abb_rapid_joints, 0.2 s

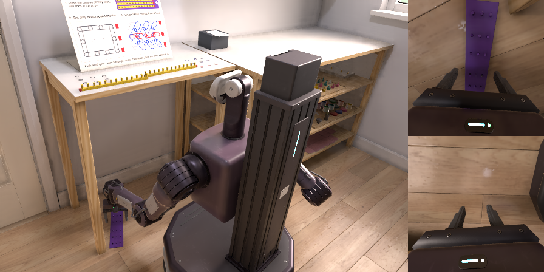R joints -61 5 48 119 -70 -44 38, 65 -413 118, 0 0 -100, 1 100 0, 50. L joints 29 0 -7 46 -10 -74 -17, 570 178 43, 0 0 -100, 54 84 0, 85. Torso joints 122. Base. Camera -474 716 1216, 58 -64 -51, -71 -70 7
T_ROB_R: MoveAbsJ [-60.5,5.0,47.7,119.4,-70.3,-44.2,38.2], vmax, fine, tool0;
T_ROB_R: g_MoveTo 49.8;
T_ROB_L: MoveAbsJ [28.9,-0.3,-6.7,45.5,-10.3,-74.0,-17.0], vmax, fine, tool0;
T_ROB_L: g_MoveTo 85.4;
Set_torso [121.9];
Set_base [0.0,0.0,0.0];

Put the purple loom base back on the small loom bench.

T_ROB_L: MoveAbsJ [29.3,-0.3,-6.8,43.6,-9.9,-72.5,-16.9], vmax, fine, tool0;
Set_base [0.1,-0.1,0.0];
